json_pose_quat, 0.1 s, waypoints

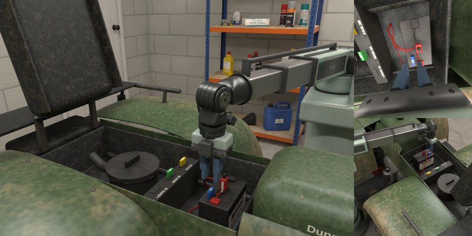R 272 781 198, 0 0 -100, -100 -1 0, 24. Camera -3 1394 625, 49 -79 -37, -86 -52 -2
{"arm": {"position": [0.272, 0.781, 0.198], "rotation": [0.001, -0.712, 0.702, -0.002], "gripper": 0.024}}

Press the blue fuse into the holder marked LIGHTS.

{"arm": {"position": [0.272, 0.780, 0.163], "rotation": [0.000, -0.708, 0.706, -0.003]}}
